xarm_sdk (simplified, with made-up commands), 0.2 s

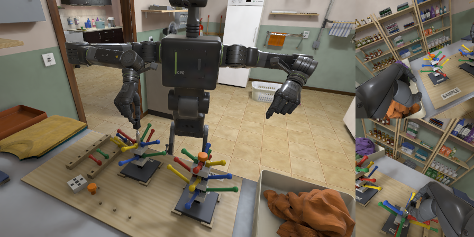R 420 -161 273, 8 25 -96, 97 -26 1, 4, tips 15 34 124, 16 63 125, 7 44 66, -10 41 59, -20 38 54. L 360 325 313, 15 -39 -91, -93 26 -26, 18, tips 15 -24 124, 16 -70 125, 6 -44 74, -10 -40 66, -22 -39 60. Base. Camera 1015 83 644, -86 -12 -50, -15 99 2
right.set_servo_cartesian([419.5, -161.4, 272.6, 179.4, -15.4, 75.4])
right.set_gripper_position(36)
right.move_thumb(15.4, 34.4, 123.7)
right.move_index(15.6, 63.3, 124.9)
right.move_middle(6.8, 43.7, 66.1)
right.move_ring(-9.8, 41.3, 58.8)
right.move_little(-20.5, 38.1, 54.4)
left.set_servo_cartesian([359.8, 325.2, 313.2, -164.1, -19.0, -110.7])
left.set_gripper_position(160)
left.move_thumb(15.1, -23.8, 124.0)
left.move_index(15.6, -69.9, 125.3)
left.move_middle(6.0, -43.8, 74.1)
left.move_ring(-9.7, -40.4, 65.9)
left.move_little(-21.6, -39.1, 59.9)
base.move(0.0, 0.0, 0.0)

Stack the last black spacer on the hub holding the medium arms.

right.set_servo_cartesian([415.7, -163.5, 265.5, 179.6, -14.9, 75.0])
right.set_gripper_position(0)
right.move_thumb(20.4, 70.9, 104.5)
right.move_index(22.4, 26.9, 106.0)
right.move_middle(6.7, 43.7, 66.6)
right.move_ring(-9.9, 41.5, 58.4)
right.move_little(-19.8, 38.0, 54.6)
left.set_servo_cartesian([360.4, 325.5, 312.9, -164.2, -19.0, -110.7])
left.set_gripper_position(156)
left.move_thumb(15.1, -23.9, 124.0)
left.move_index(15.5, -69.5, 125.2)
left.move_middle(5.9, -43.9, 74.3)
left.move_ring(-9.7, -40.5, 65.9)
left.move_little(-21.1, -39.1, 59.3)
